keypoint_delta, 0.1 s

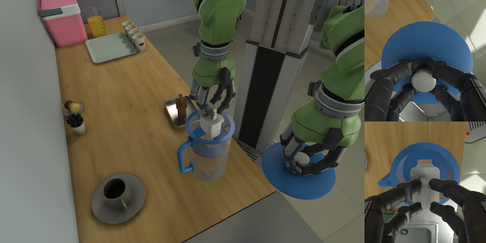R 58 377 418, 0 100 0, 90 0 44, 8, tips 19 -11 146, 18 12 146, -18 13 146, -18 -11 146. L 218 376 244, -1 100 0, 98 1 -21, 0, tips 19 3 146, 18 -6 146, -18 -5 147, -18 5 146. Base. Camera 657, -3 71 70, 100 5 0

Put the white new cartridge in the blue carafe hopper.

R499533501508499502494500495t500518491i500473486m500472485r500527485 L500500500t499479487i500531480m500532479r500468479 B500500500
